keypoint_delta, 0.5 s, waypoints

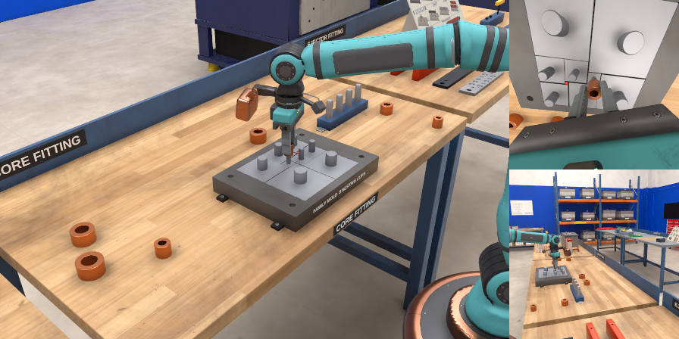R 72 664 1217, 0 100 1, -37 1 -93, 23. Camera 1619, -1 51 86, 100 2 0

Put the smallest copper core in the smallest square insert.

R500513500492501478509500521
